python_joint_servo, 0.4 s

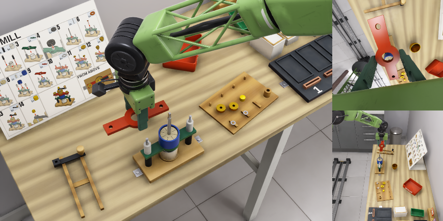R joints -11 43 82 0 55 -47, 952 178 229, 1 0 -100, 85 -53 1, 58. Torso joints 664. Base. Camera 575 704 1099, 30 -53 -79, -87 -50 1
arm.servo_j([-0.197, 0.750, 1.431, -0.002, 0.953, -0.817])
arm.gripper.move(0.058)
torso.move(0.664)
base.move(0.000, 0.000, 0.000)

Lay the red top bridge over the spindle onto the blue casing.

arm.servo_j([-0.140, 0.683, 1.596, -0.006, 0.866, -0.941])
arm.gripper.move(0.049)
